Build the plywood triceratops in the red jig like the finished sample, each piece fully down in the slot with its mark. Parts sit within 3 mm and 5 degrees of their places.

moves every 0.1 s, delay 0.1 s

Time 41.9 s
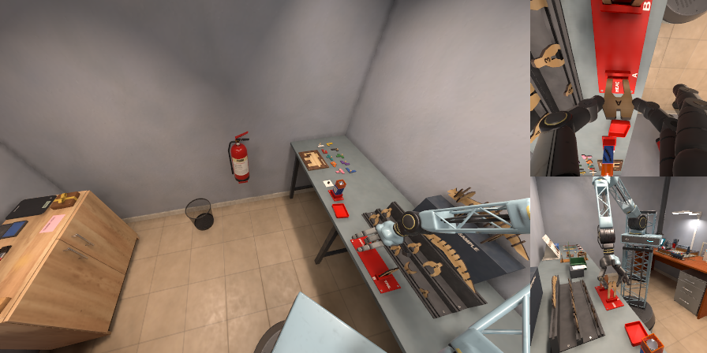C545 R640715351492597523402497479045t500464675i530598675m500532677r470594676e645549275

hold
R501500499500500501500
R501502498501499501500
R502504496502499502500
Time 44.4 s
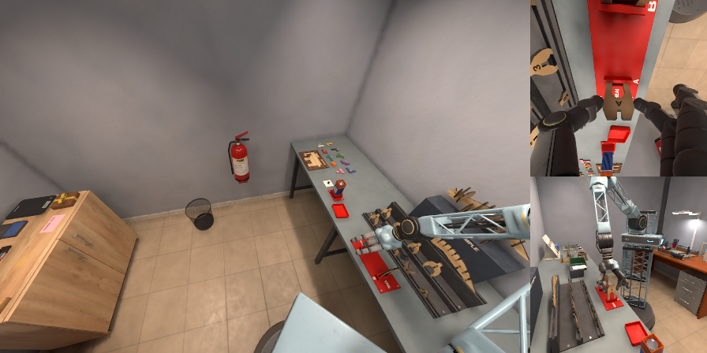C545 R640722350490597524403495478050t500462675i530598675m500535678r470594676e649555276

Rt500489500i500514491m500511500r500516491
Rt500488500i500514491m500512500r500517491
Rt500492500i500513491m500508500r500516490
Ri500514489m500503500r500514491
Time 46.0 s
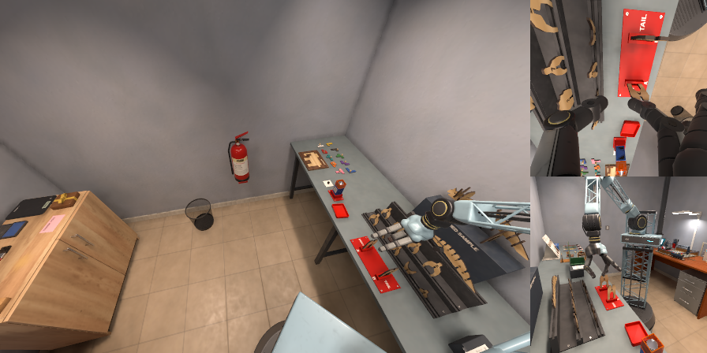C545 R661699344491599511403493477035t500469676i530623658m500527677r470621660e650547259

R558492485493500499500t500514496i500498502m500480494r500499500
R556492486493500499500t500502501i500501500m500500501r500503497
R549493487494500499500t500504500i500498501m500497500r500503497
R541494489495500499500t500495502i500501499m500510503r500507494
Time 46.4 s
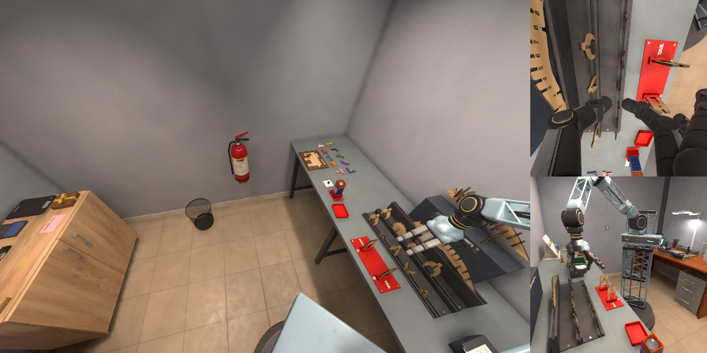C545 R684695338491600502403491478019t500476675i530624657m500518676r470618662e656553255

R530496492i500501499
R519497495r500505496
R509498497499500499500m500503501r500502498
Rr500501499
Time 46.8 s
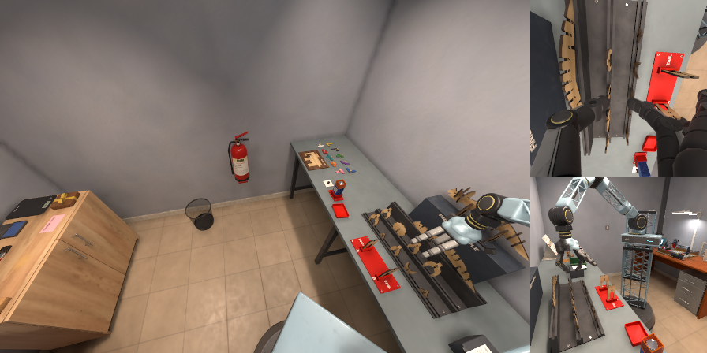C545 R695694335491600499403491478029t500472676i530625657m500525678r470624658e659556254

R500500501
hold
hold
hold
hold
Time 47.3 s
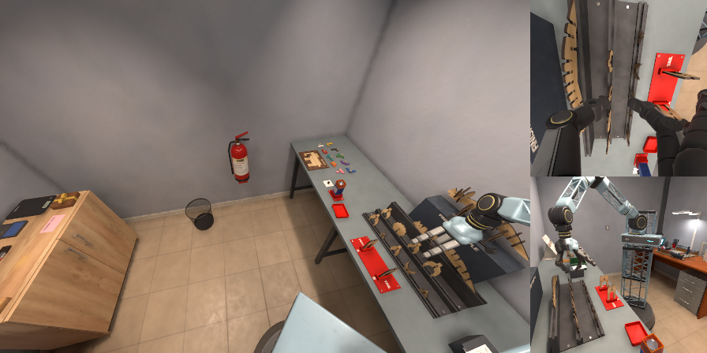C545 R696694335492600498403491478031t500472676i530625656m500526678r470625657e659556254

R505500501
R512500502
R520500504
R526501506
R531501507
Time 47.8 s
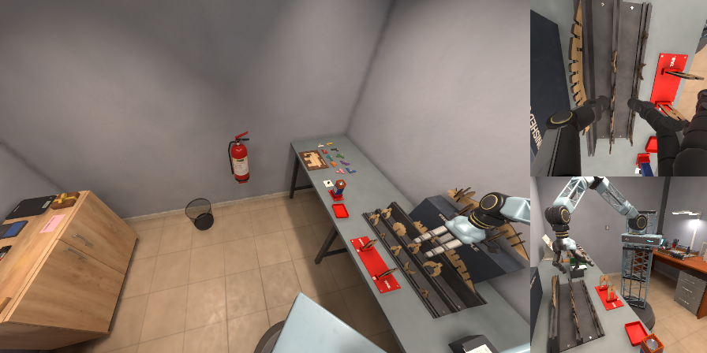C545 R700694336492600498403491478031t500472676i530625656m500526678r470625657e661558255

R534503508
R533509508
R529516507
R521525505
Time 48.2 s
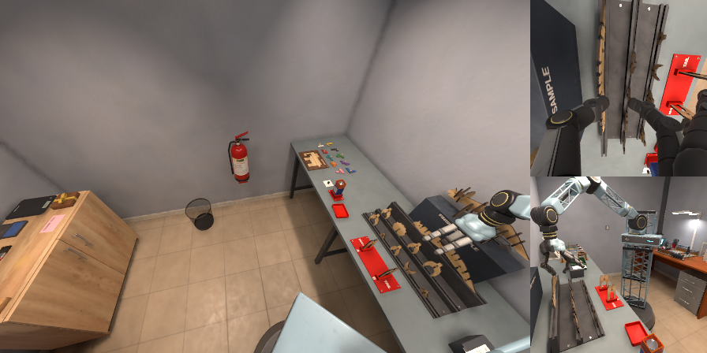C545 R713695339491600498403491478031t500472676i530625656m500526678r470625657e666567258

R512530502501501499500
R505530501
R501525500
R500518500
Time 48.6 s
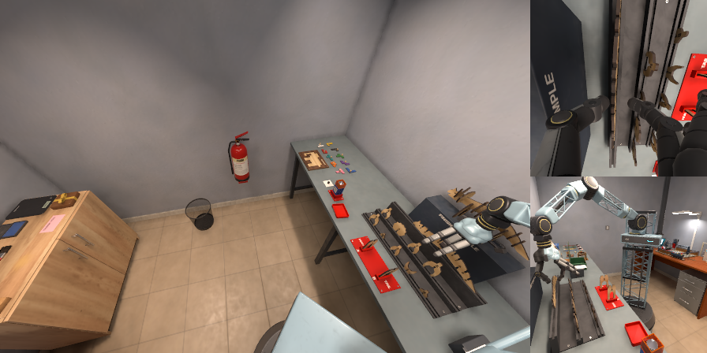C545 R719706341491600498403491479031t500472676i530625656m500526678r470625657e670577261

R499512500
R500505500
hold
hold
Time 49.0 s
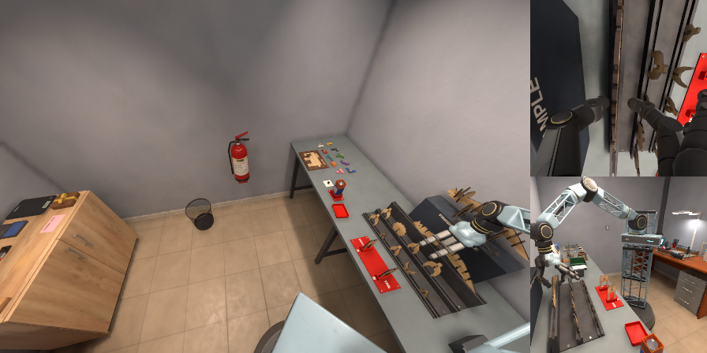C545 R719712341492600499403491479031t500472676i530625656m500526678r470625657e671580262

R499500500499499500500t500502500m500498500
Rt500505500m500495500
hold
R499499500t500505500m500495500
Rt500505500m500495500
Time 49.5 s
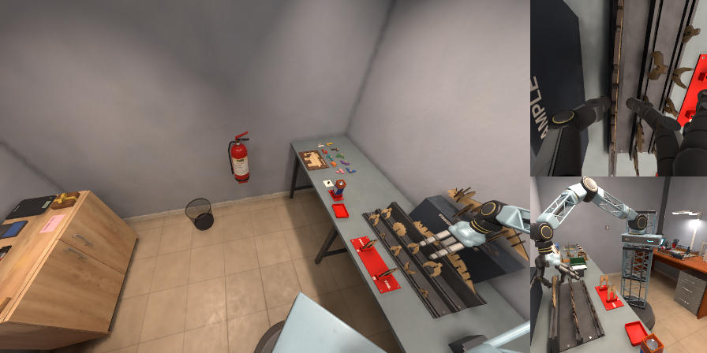C545 R719712341492600498403491478024t500475676i530625656m500522678r470625657e671580262

Rt500505500m500495500
Rt500505500m500495500
Rt500505500m500495500
Rt500505500m500495500
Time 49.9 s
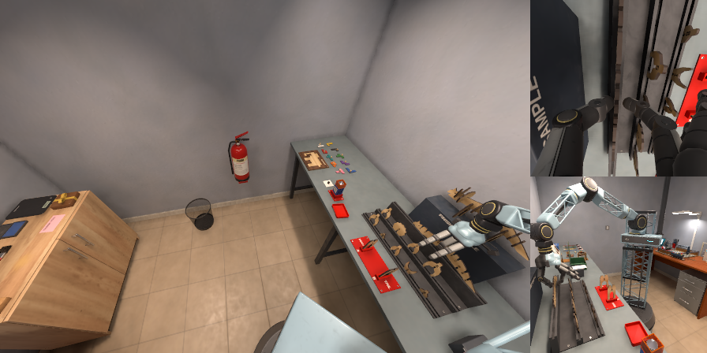C545 R719712341492600498403491478013t500481676i530625656m500517678r470625657e670580262

R500500500t500505500m500495500
Rt500505500m500495500
Rt500505500m500495500
Rt500508496i500497503m500485493r500498502
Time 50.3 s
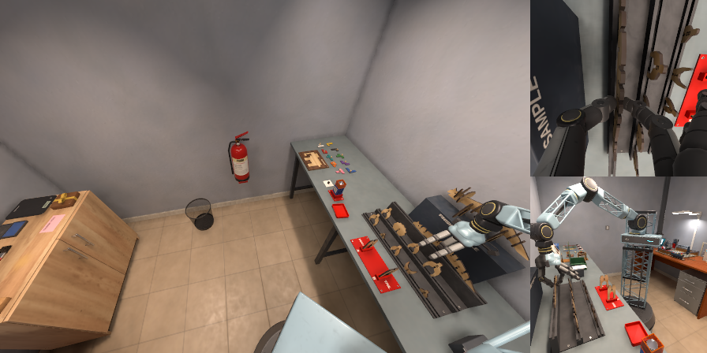C545 R719712341492600498403491478003t500485676i530625656m500512679r470625657e671580262

Rt500517491i500493506m500471484r500494505
R500499500t500525485i500493506m500461474r500493506
R500491500i500492506m500462476r500492506
R499483500t500525487i500492506m500461476r500492506
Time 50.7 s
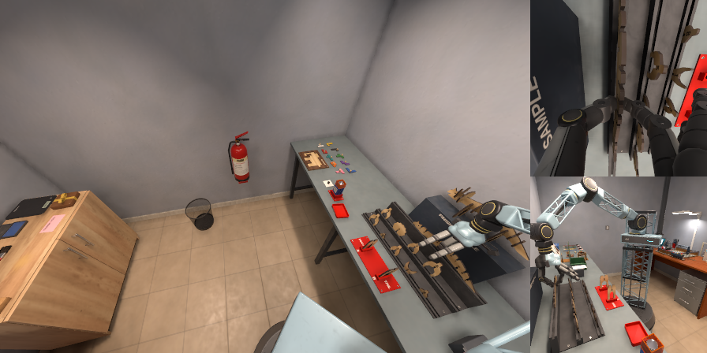C545 R719712341492600498403491478000t500488675i530619662m500510678r470619662e670579262

R492476500i500492506r500492506
R482476499500500501500i500492505r500492505
R466482499i500492505r500492505
R454491498i500492505r500492505
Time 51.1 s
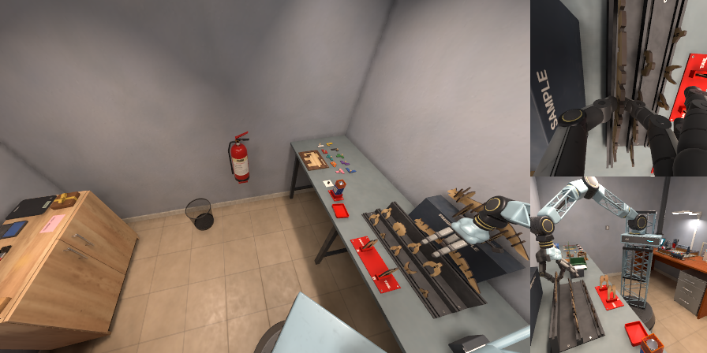C545 R716704341492600498403491478000t500488675i530611668m500510678r470611668e668573260

R447496498500500501500i500492505r500492505
R447496498i500492505r500492504
R447497498
R447497498500500502500
